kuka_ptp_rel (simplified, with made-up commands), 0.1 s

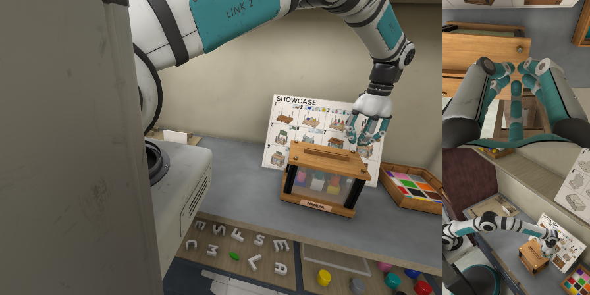R joints 44 57 55 0 68 101, 574 -489 225, 0 0 -100, -81 -58 0, 19, tips 0 -18 146, 16 -6 146, 10 14 146, -10 14 146, -17 -6 147. Torso joints 824. Base. Camera -133 -192 486, 86 20 -46, 25 -97 6

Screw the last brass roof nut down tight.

PTP_REL {A1 0.18, A2 -1.11, A3 1.49, A4 0.05, A5 -0.38, A6 -11.24}
GRIP(19.5)
